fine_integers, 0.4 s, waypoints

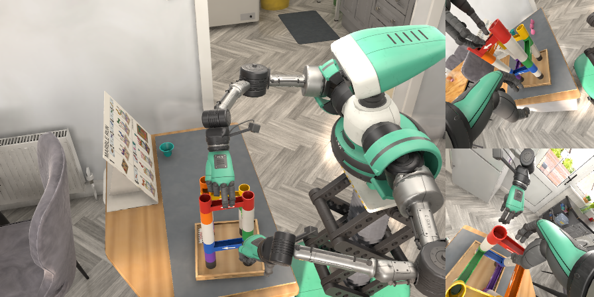R 509 126 1047, 0 3 -100, 12 99 3, 33, tips 15 23 124, 24 71 125, 6 70 126, -10 41 58, -22 40 53. L 455 284 935, 1 0 -100, -34 94 0, 46, tips 15 -16 124, 24 -77 125, 7 -77 125, -10 -40 66, -22 -39 60. Base. Camera 647 967 1942, -12 -76 -64, -98 19 -4
50941,12552,104720,1853,31358,402,3271,1511,2284,12428,2376,7061,12517,619,7049,12559,-1007,4073,5830,-2188,3956,5309,45458,28391,93462,-5468,30877,28,4632,1494,-1604,12412,2375,-7742,12513,666,-7731,12503,-989,-4035,6593,-2169,-3917,5996,0,0,0

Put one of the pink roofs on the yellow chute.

50010,5278,106363,2936,31225,408,4580,1512,1611,12428,2367,7700,12510,618,7714,12555,-1009,4050,6374,-2135,3922,5819,45460,28352,93498,-5449,30886,60,4652,1466,-1620,12416,2373,-7680,12514,662,-7682,12498,-991,-4042,6545,-2148,-3921,5950,3,2,1
